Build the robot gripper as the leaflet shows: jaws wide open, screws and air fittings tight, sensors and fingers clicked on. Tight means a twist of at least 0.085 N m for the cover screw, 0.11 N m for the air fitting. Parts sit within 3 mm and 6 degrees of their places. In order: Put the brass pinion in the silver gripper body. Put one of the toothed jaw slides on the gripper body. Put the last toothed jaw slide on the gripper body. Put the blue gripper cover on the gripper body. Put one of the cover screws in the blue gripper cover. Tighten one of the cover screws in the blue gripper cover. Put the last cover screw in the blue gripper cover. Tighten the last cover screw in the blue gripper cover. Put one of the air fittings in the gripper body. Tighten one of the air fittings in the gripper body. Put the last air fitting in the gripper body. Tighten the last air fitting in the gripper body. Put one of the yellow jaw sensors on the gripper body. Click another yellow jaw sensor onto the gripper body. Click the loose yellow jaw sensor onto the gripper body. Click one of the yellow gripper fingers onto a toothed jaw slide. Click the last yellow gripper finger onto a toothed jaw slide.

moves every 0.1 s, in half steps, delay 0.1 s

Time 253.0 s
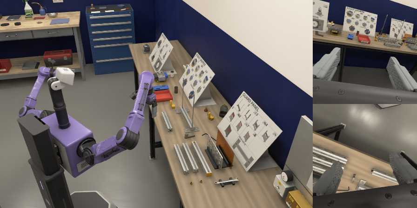C533 R481718565500600500428500569094e459705495 L335728715600507502502495400094e263771646

hold
R500496500 L500496500
R500484500e500484500 L500484500e500484500
R500468500e500468500 L500468500e500468500
R500448500e498450501 L500448500e500450500
R499434498e495436503 L499434498e502440503
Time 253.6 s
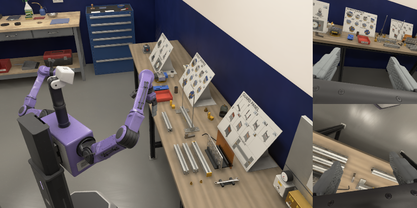C533 R481715565500600500428500569094e459703495 L335725715600507502502495400094e263769646

R500430500e495432503 L500430500e502436503
R500432500e497432502 L500432500e501436502
R500434500e498436501 L500436500e500436500
R502440499e500440500 L500440500e499438498
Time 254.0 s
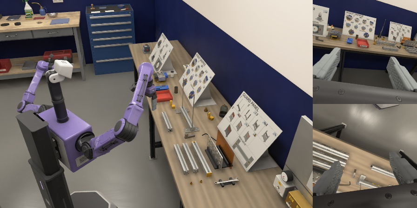C533 R481705565500600500428500569094e458693496 L335715715600507502502495400094e264759647

R502442499e500442500 L500440500e500440500
R500442500e500442500 L500442500e500442500
R500442500e500442500 L500440500e500442500
R500446500e503446498 L500448500e499444498
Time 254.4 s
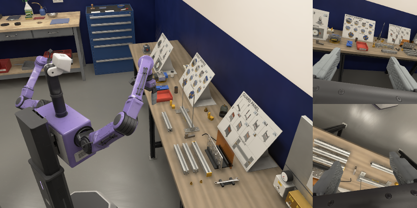C533 R481695565500600500428500569094e458684496 L335706715600507502502495400094e264750647

R500460500e508456494 L500460500e498452494
hold
R500490500
hold
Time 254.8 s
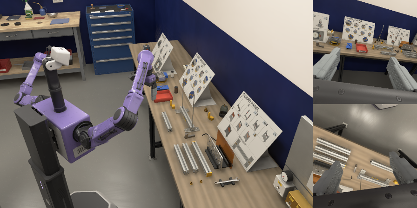C533 R481690565500600500428500569094e459677495 L335700715600507502502495400094e263742646

hold
hold
B505500496
B515500487
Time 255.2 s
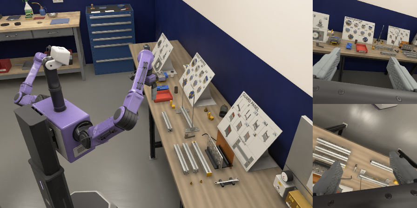C533 R481689565500600500428500569094e459676495 L335700715600507502502495400094e263742646

B529499475
R508504504 L511502505 B543499464
L513502506 B554498456
B560497450
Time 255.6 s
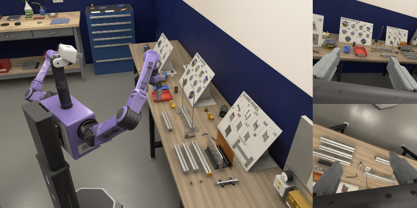C533 R491689564500600500433500574094e463676496 L357699725600507494495495400094e277742659

R503500498 B563497446
B563497448
L501498497 B559497452
B552498457
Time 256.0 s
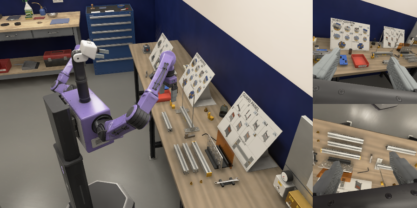C533 R509689561500600500444500583094e473676497 L399699738598507481481495402094e313742686

B541499467
L493496497 B528499478
R492496498 B514500488
L488496496 B503500491
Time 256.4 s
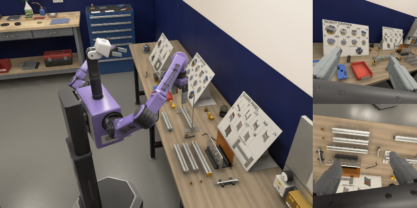C533 R524690557499600500453500588094e480676498 L433700745595507470471495405094e341742702

B498500482
B497500465
L503500498 B497500449
R505502497 L508500497 B496500437
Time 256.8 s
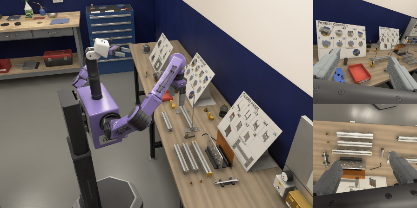C533 R520689548500600500459500591094e476676494 L442699742593507464464495407094e347742705

R501502494 L505498497 B496500430
L501498497 B496500427
B496500427
B496500431
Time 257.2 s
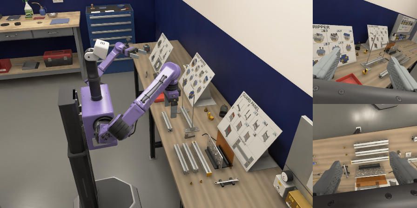C533 R511689526500600500476500597094e455676479 L468699731585507448449495414094e370742711

B496500438
B497500450
R499498503 B498500464
L498500504 B499500481
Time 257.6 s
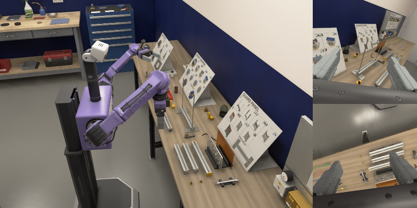C533 R496689504500600500495500600094e434676470 L494699713574507433433495426094e393742714

L499500506
R502500503 L497500507
hold
hold
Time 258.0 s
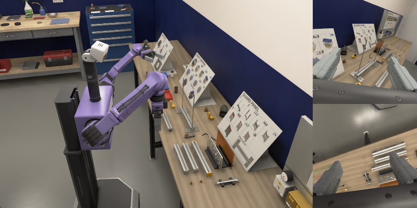C533 R495689503500600500497500600094e430676469 L497699712572507431431495427094e397742713

L499500498
hold
hold
L516480492501494502497
L536460481505484504491
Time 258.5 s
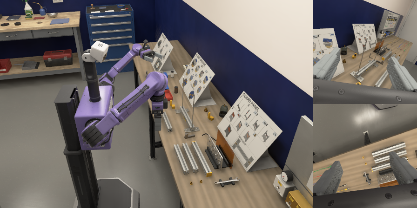C533 R495689503500600500497500600094e430676469 L496699712572507431432495427094e397742713

L571454462507470507500
L602464447511456512492
L627480435512444514500
L643492429513438516493
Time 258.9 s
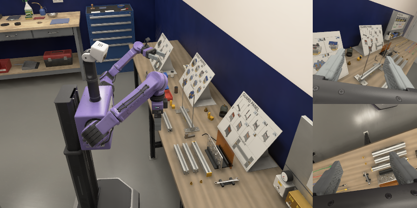C533 R495689503500600500497500600094e430676469 L503695709578511438439495421077e399738715

L644498428511436517500
L642500425508436516493
L639500424508436516500
L637500424506436516494
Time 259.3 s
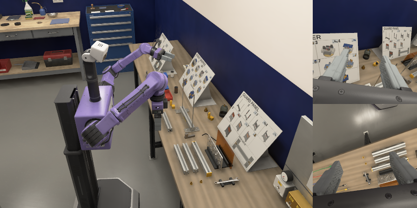C533 R495689503500600500497500600094e430676469 L524693699591523467467496406063e406727717

L632502427506438516500
L625502431503440515494
L617502437503442515500
L609502440500444514495
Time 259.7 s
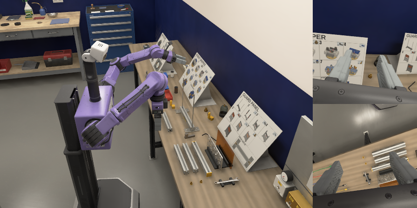C533 R495689503500600500497500600094e430676469 L548694687594534501502497400051e424709714

L603504441500446514500
L601508442497448514494
L598518442497450514500
L595530444497452514496
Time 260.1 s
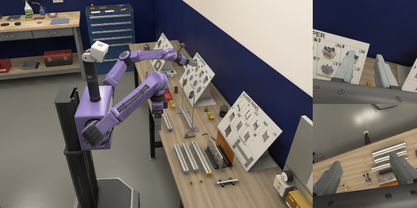C533 R495689503500600500497500600094e430676469 L564695678587542527530498405040e444692700

L589560446496454512500
L579590450496458512500
L563610458497466509500
L547616469497474507500
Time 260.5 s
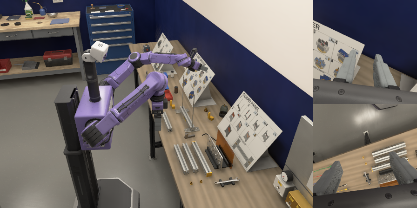C533 R495689503500600500497500600094e430676469 L579702670574549546552499415036e462688678

L531612482498482504500
L521606488497488502497
L514602493498492501500
L510600493498494501500
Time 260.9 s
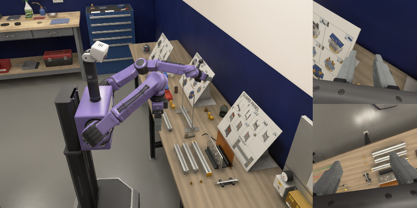C533 R495689503500600500497500600094e430676469 L585719666567552553562500422033e471694668

L507600496
L504602495
L502600496
L502600499
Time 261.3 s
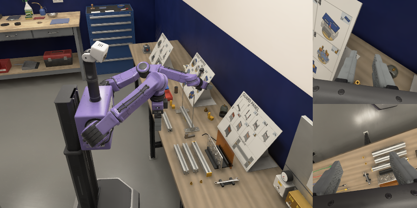C533 R495689503500600500497500600094e430676469 L587735665565553555564500424033e473700667

L500600500
L500600500
L500600500
L500598500
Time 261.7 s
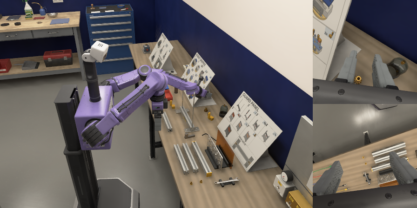C533 R495689503500600500497500600094e430676469 L587748665565553555564500424033e475707668

L500590500
L500576500
L499552498
hold
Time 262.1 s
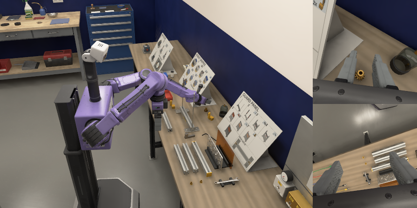C533 R495689503500600500497500600094e430676469 L587765665565553555564500424033e477713667

hold
hold
hold
L499516503500496500500
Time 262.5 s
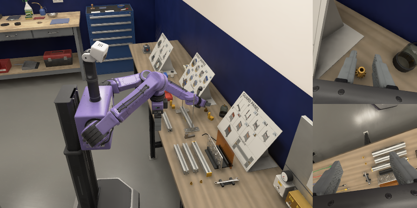C533 R495689503500600500497500600094e430676469 L587768665565553555564500424033e477715667

L499532503
L499542503501496502500
L500544500
L500536500500498500500
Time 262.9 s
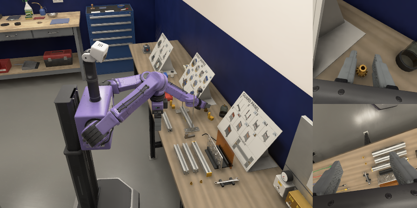C533 R495689503500600500497500600094e430676469 L587773665564553556566500425033e478717665

L499528498
hold
hold
hold
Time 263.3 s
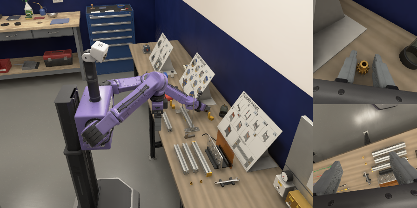C533 R495689503500600500497500600094e430676469 L587777665564553556566500425033e478720664

hold
L500500500500500500467
hold
hold
hold
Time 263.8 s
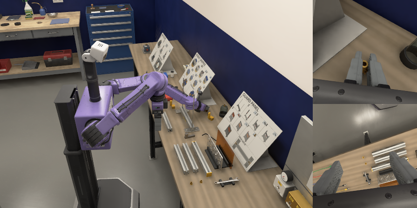C533 R495689503500600500497500600094e430676469 L587777665564553556566500425015e478720664

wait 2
R512494504500490493500 L500470500
R526498507501478483500 L500440500
R548530514503458469500 L498406501e491456518
R564572520506444458500 L497386499
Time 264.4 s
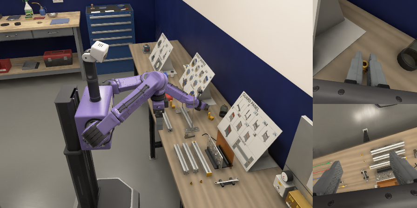C533 R497689503505600500490500600094e431677469 L587772665564553556566500425014e478718665

R572610522512432449500 L496376498
R573632519516428448500 L495372496
R556644508519422449500 L492370496
R532650491518418455500 L489370495
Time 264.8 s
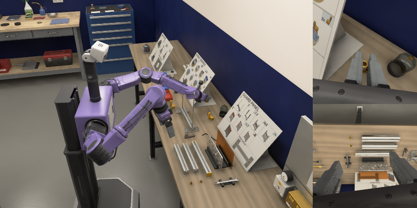C533 R507702506524597508461502592094e435692459 L586756665564553556566500425014e476710667

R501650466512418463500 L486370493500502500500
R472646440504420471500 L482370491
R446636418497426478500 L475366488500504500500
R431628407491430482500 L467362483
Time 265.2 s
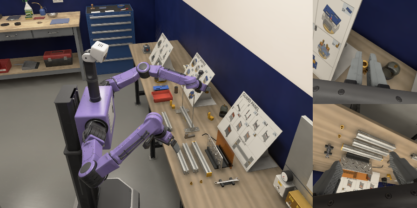C533 R509728501535588530424509564094e425715450 L584734663564553556566500424014e473701668

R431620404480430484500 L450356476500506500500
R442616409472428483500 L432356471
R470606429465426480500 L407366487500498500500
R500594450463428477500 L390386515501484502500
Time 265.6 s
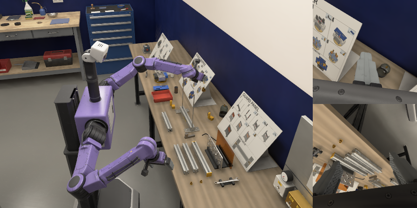C533 R499747486532588535407522530094e410734449 L577712660566553554563500423000e468690669

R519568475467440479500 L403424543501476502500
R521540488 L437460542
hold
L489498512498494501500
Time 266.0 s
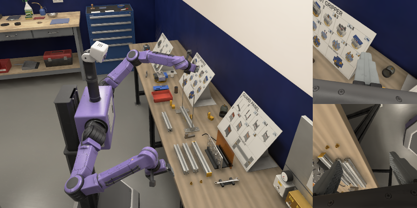C533 R501757482532590530406534497094e406736449 L563700664561553560570500429000e459680674

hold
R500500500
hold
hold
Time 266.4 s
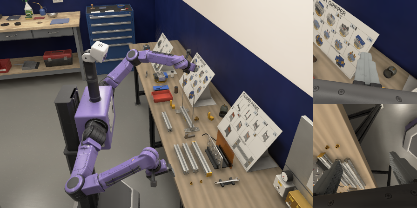C533 R501757481532590530406534495094e407736449 L562699665559553560571500430000e458680674

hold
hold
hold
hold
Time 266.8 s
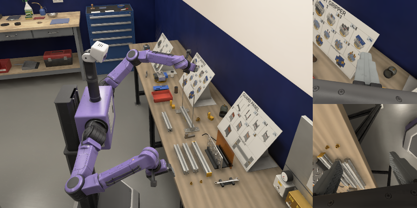C533 R502757481532590530406534495094e407736449 L562700665559553560571500430000e458680674

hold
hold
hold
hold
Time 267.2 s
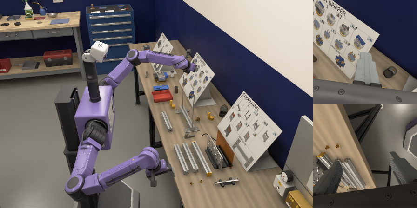C533 R502757481532590530406534496094e407736449 L562700665559553560571500430000e458680674

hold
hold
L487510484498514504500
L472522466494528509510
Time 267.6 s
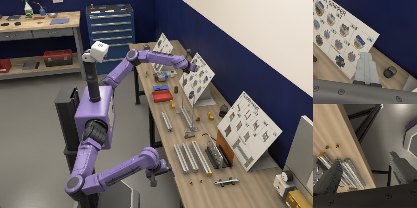C533 R502757481532590530406534496094e407736449 L562700665559553560571500430000e458680674

L450536442491548516507
L433546424488564522500
L421554413490574528500
L417558408492580532504
